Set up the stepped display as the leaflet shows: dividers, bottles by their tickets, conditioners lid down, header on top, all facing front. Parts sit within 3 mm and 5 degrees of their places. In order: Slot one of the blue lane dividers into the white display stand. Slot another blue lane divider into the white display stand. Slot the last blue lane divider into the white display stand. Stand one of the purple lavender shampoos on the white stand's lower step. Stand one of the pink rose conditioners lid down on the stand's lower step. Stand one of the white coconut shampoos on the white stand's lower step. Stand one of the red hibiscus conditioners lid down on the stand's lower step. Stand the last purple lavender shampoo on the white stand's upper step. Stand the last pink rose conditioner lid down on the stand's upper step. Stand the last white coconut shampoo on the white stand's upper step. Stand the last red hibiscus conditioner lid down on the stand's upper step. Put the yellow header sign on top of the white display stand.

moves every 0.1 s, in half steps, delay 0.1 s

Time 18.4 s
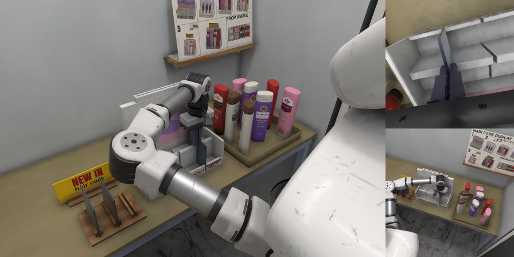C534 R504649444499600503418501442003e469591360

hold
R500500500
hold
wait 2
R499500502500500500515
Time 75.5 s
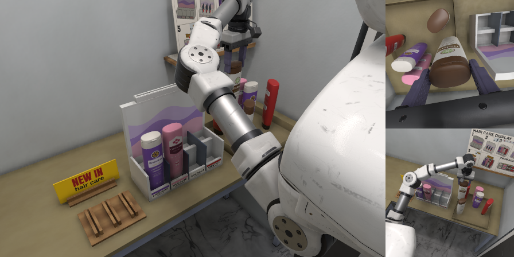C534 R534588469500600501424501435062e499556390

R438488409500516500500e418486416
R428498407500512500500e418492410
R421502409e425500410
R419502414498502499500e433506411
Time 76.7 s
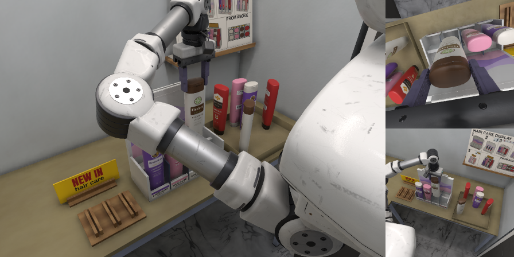C534 R502588433500600501419501442062e471557352

hold
R499508502
R497520501
R495534502500502500500
R493542502498502499500
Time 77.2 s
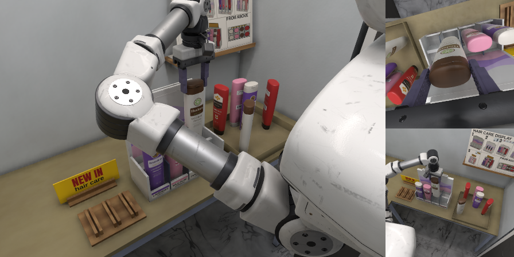C534 R502590433500600501419501442062e471558352

R495552502
R497560501
R500566500
R500566500
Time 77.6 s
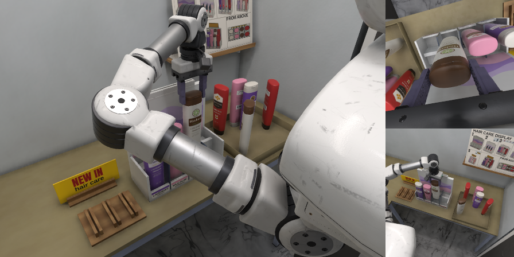C534 R501602433500600500418501443062e468565352

R500566500
R500564500
R500556500
R500546500
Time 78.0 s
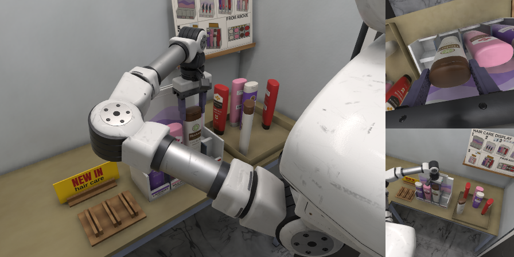C534 R501614433500600500418501442062e466570351

R500530500
R501520498
hold
hold
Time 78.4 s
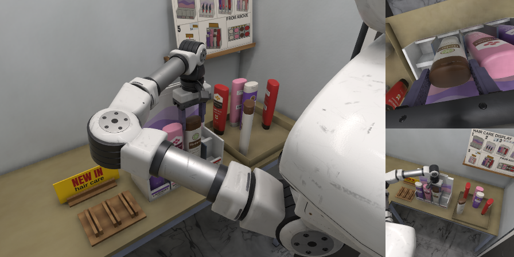C534 R501621433501600501418501443062e465573351

hold
R500498500
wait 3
R500500500500500500514
R500500500500500500506
hold
hold
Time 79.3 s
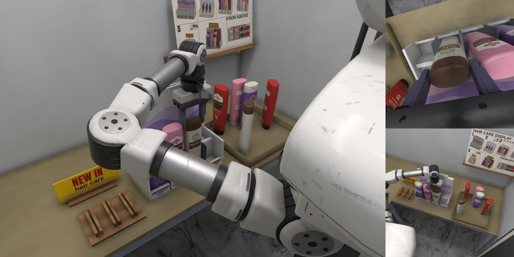C534 R501621433501600501418501443062e465573351

hold
hold
hold
R500488500
R501474498
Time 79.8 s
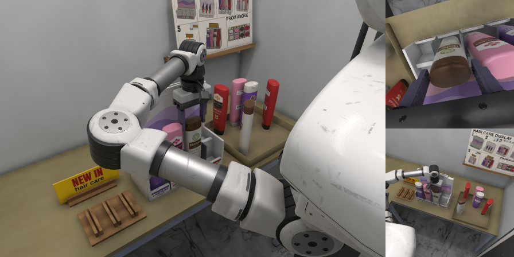C534 R501621433501600501418501443068e465573351

R501448498
R503424499
R503402503500494500500
R504394508500484500500
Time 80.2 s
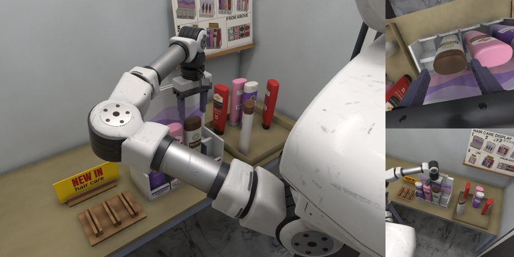C534 R501607433501600501419501441068e467566352

R507404515500464500500
R511422523500446500500
R516450532500428500500
R518472539500414500500
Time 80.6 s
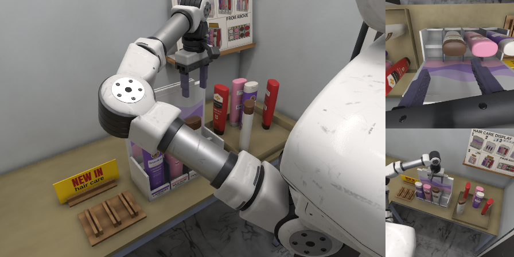C534 R503591437500600501443501418068e473556356

R520488544500404500500e529476536
R519496546500402500500e524492543
R519500546500402500500
R520500544500402500500e524502543
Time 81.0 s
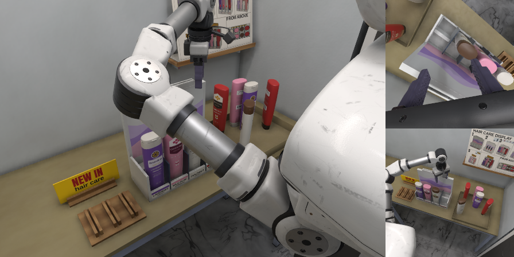C534 R507590446500600500507500400068e479552364

R522498544500400500500e524504543
R522502544500400500500
R519500546500400500500
R520500544502402501500e528504540
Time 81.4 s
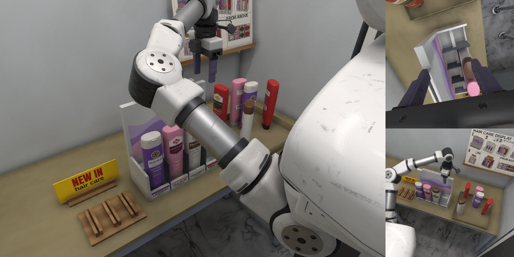C534 R510589454500600500562500422068e483552370

R520498544502402501500e528508540
R520500544500402500516
R520500544500400500500
R522500544502402501500
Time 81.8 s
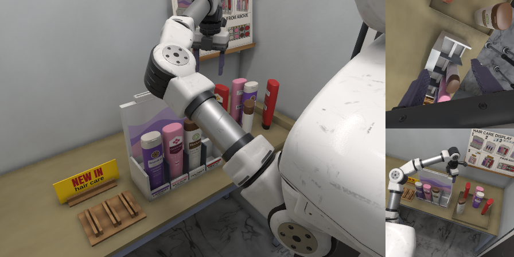C534 R514589463500600499598500479068e489552378

R520498544502402501500
R520498544500402500500
R520500544500400500500
R522500544502400501500
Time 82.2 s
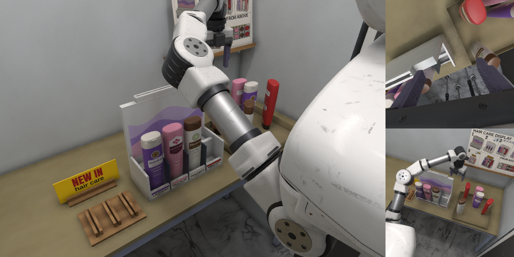C534 R518589472500600499589500546084e498551386

R522500544502402501500
R520498544500402500500
R520500544500402500500
R520500544502402501500
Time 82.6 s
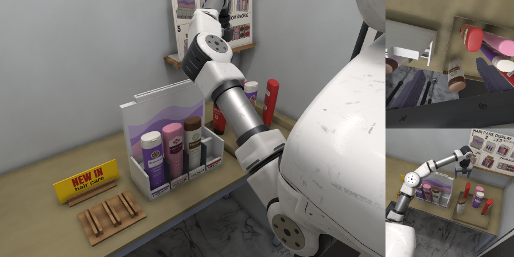C534 R522589481500600500540500592084e508552393

R520502544502402501500
R520504544501402498500
R519516541501410498500
R518534537500420500500
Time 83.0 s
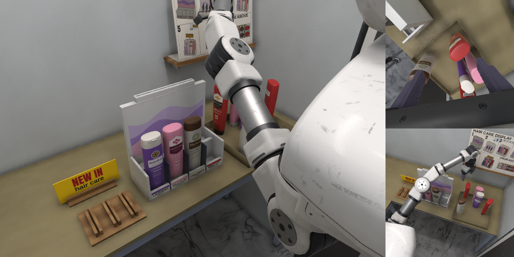C534 R526590490501600500473500596084e521555402

R512560530499436502500
R511582523500450500500
R503588514500470500500
R502576507502486501500
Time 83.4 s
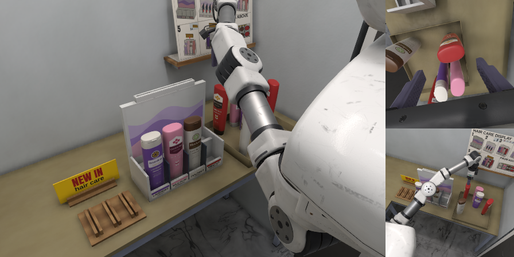C534 R529603495500600500436500577084e528563407

R501556503
R501536503
R499518502
R500506500
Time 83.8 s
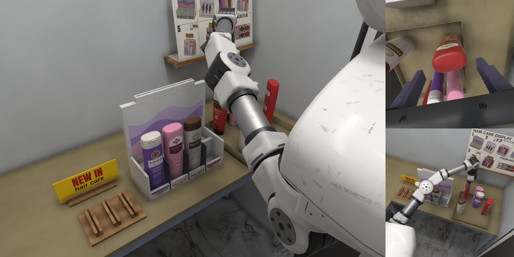C534 R529613496500600501434499575084e521566406

hold
hold
hold
R500512500498500499500
R500524500
